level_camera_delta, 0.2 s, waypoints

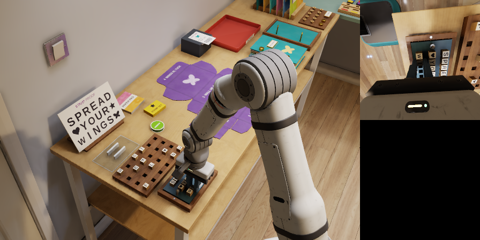R 62 951 713, -1 100 0, -84 -1 54, 15. Base. Camera 993, 1 68 73, 100 -2 0

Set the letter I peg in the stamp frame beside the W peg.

R500501500500500500510 B500500500
